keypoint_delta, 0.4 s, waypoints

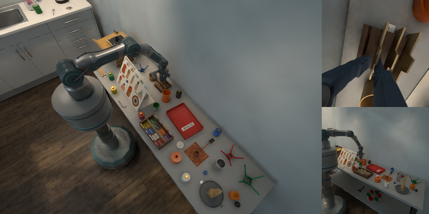R 35 1231 1058, 1 100 0, -79 1 -61, 14. Base. Camera 2090, 2 85 53, 100 -2 0

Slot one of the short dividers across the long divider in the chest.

R501500500488500492511500509 B500500500
